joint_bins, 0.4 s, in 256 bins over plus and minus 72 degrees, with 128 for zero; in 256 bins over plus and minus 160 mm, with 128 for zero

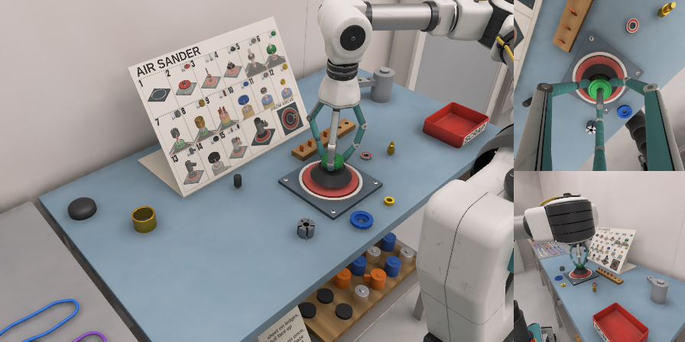R joints 103 54 -90 114 -84 94 55, 446 -173 75, 0 0 -100, -100 -9 0, 42, tips 0 -26 199, 25 14 199, -24 15 199. Torso joints 281. Base. Camera -90 494 705, 60 -51 -62, -65 -76 -1

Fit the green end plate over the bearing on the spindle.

128 128 128 128 128 128 128 72 128 121 129 137 133 130 119 132 130 128 128 128 128
